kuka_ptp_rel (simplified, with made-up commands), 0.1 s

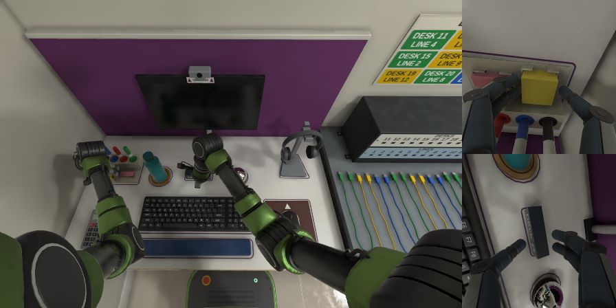R joints -36 19 86 22 -107 41, 511 134 829, 41 23 -88, 91 -11 39, 41, tips 0 -30 145, 12 29 147, -12 29 147. L joints 31 15 83 -31 -71 -113, 531 536 784, 17 -1 -99, -1 100 -1, 63, tips 0 41 146, 12 -39 147, -12 -39 147. Torso joints 607. Base. Head 0 57. Camera 104 2 1599, 54 0 -84, 0 -100 0

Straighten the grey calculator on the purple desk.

R: GRIP(40.5)
L: PTP_REL {A1 0.08, A2 -0.07, A3 1.38, A4 0.24, A5 -1.08, A6 -0.76}
L: GRIP(63.5)
